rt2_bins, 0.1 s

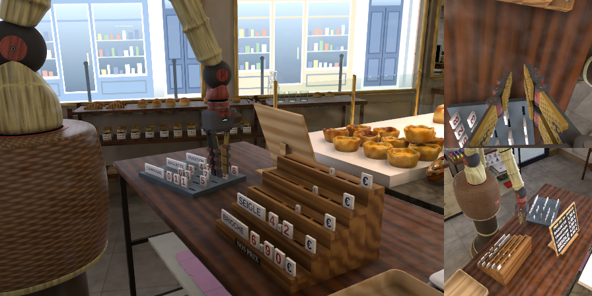R 517 -124 123, 1 -1 -100, -100 -6 -1, 21. Base. Camera -116 -1021 473, 56 79 -25, 81 -58 -2

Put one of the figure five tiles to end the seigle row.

0 132 146 124 128 128 129 214 128 128 128
